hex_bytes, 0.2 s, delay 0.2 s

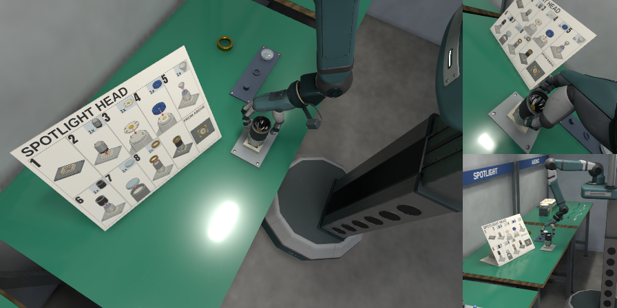R 132 648 368, -6 99 -15, -95 -1 32, 57, tips 15 9 125, 24 81 126, 7 81 125. Camera 757, 7 92 40, 100 -8 0

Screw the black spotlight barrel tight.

8187F980573554844A691800800800800800800800800800
